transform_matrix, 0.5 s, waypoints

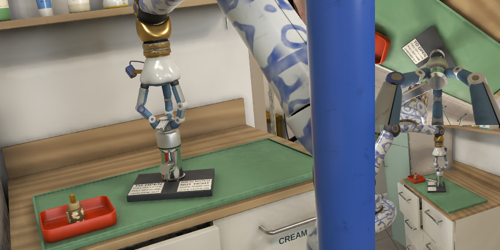R 586 10 1039, 1 0 -100, -12 -99 0, 30, tips 0 -23 145, 19 12 145, -19 11 145. Base. Camera -303 412 1278, 86 -44 -25, -48 -87 -12
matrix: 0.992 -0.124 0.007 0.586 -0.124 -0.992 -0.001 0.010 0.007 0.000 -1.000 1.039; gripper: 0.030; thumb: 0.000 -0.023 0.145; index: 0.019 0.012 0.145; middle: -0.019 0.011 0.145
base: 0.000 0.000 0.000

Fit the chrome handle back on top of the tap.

matrix: 0.992 -0.124 0.003 0.585 -0.124 -0.992 -0.001 0.009 0.003 0.001 -1.000 1.025; gripper: 0.014; thumb: 0.000 0.008 0.127; index: -0.017 -0.010 0.115; middle: 0.017 -0.010 0.117
